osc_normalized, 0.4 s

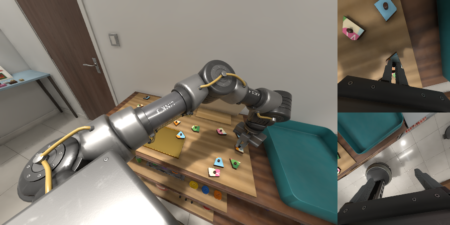R 421 -427 320, 0 0 -100, 0 -100 0, 110. L 602 -3 74, 0 0 -100, -25 -97 0, 10. Base. Head 41 39. Camera 115 54 567, 59 50 -63, 65 -76 0

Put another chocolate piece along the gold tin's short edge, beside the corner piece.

[0.000, 0.000, 0.000, 0.000, 0.000, 0.000, -1.00, -0.267, 0.484, 0.016, -0.011, 0.000, -0.015, 0.86, 0.000, 0.000, 0.000, 0.000, 0.000]
